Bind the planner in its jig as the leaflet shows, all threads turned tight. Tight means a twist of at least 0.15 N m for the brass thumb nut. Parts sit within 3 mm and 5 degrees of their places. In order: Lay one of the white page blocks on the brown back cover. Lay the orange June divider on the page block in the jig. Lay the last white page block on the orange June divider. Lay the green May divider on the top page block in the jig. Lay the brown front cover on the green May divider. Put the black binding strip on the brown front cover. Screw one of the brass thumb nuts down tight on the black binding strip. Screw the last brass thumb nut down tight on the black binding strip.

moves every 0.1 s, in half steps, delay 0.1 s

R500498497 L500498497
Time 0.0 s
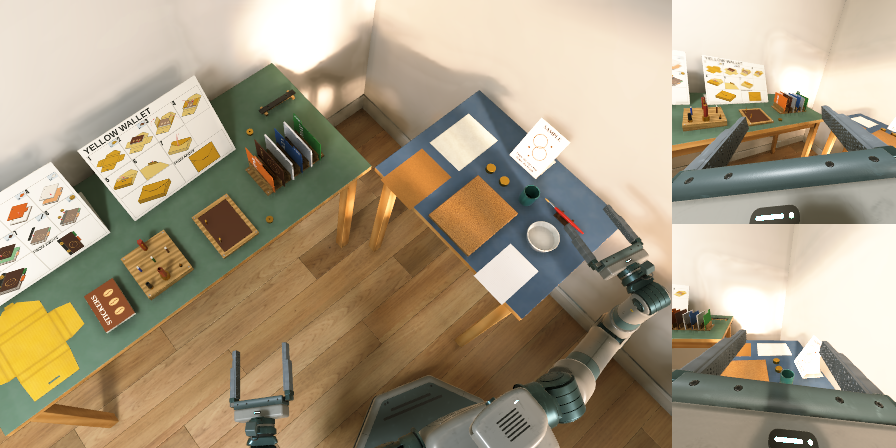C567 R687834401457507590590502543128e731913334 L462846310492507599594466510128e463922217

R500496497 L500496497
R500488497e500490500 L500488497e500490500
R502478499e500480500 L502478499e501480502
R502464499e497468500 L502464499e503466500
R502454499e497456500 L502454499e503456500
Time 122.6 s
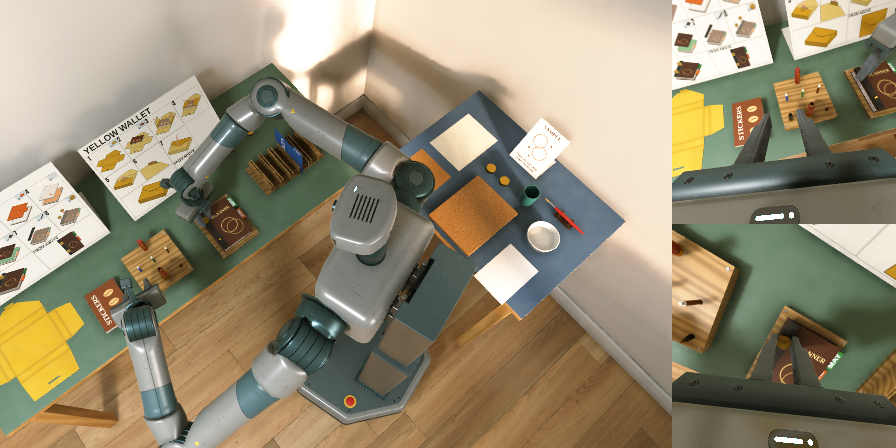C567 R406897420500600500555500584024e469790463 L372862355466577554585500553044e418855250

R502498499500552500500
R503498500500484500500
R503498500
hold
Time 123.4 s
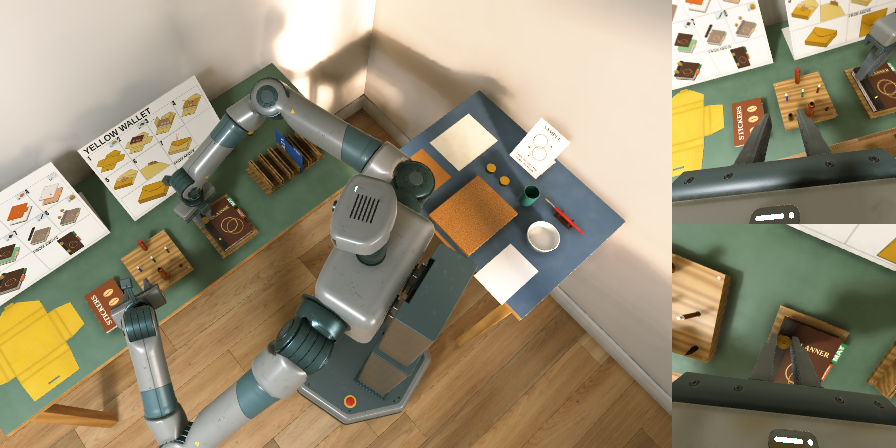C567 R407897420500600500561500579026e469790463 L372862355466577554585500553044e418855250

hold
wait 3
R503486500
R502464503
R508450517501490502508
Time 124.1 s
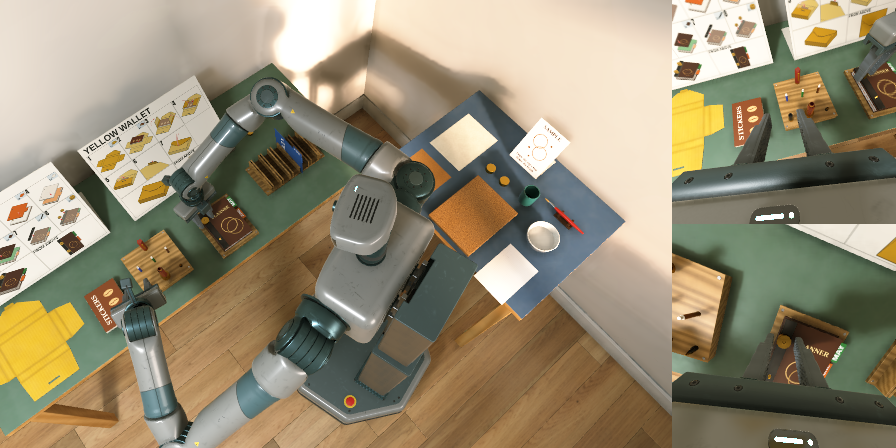C567 R407896420500600500561500579036e469790463 L372862355466577554585500553044e418855250

R516456545500472500500
R527470577500450500500
R535484604500434500500
R540488620498422501500
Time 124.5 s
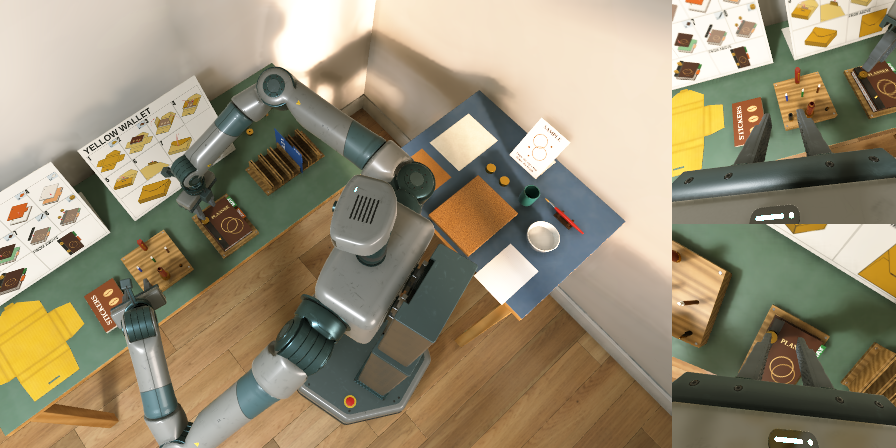C567 R409889428500600500545500589044e473786468 L372862354466577555585500553044e418855250

R543488628500416500500e570504577
R544488632500414500500e572504573
R544488632500412500500
R545490634500412500500
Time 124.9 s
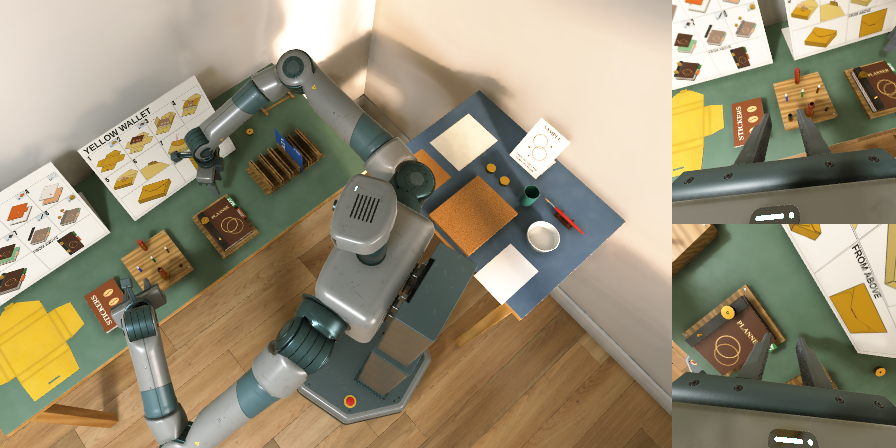C567 R416887450499600500498500600044e486786482 L372862355466577554585500553044e418855250

R545490634500412500500
R545490634502412499500
R545490634502412499500
R545490634502412499500e566512541
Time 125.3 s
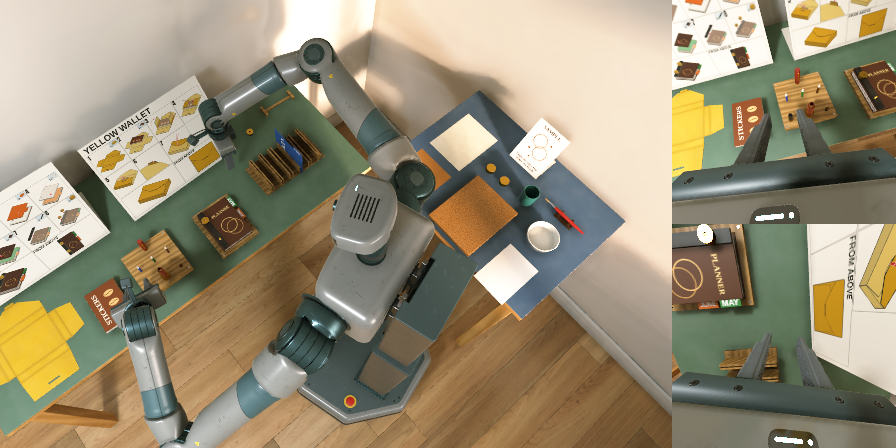C567 R423886473500600500449500586044e499788493 L372862355466577554585500553044e418855250

R545490634500412500500e562510536
R543488630500414500500
R541490624501416502500
R537500610501426502500
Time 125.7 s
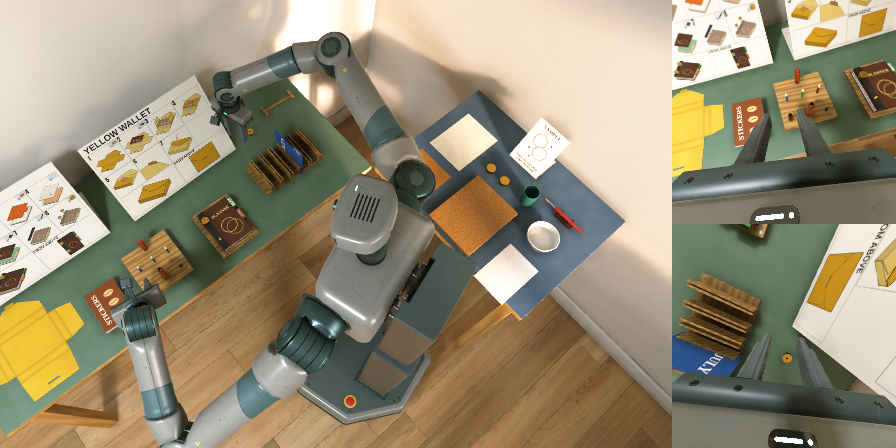C567 R431884495500600499413500550044e511789500 L372862355466577554585500553044e418855250

R531522589503440500500
R523544560502458499500
R512558533502476499500
R505552514
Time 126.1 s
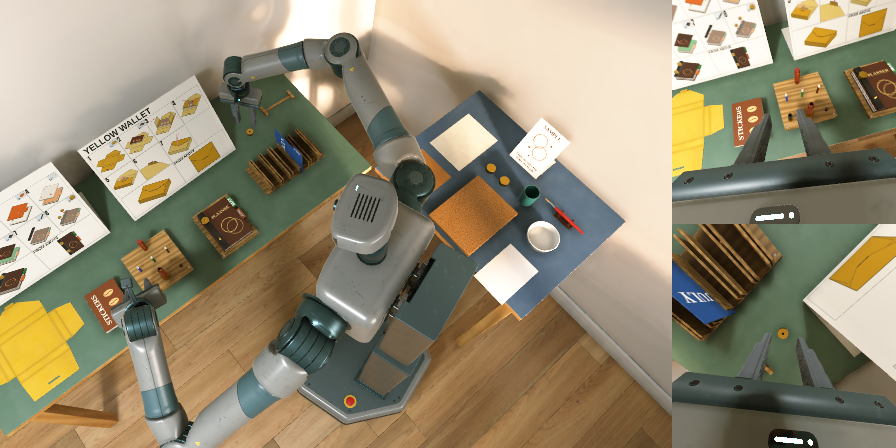C567 R436889510500600500402500518044e517794503 L372862355466577554585500553044e418855250

R502534503
hold
hold
hold
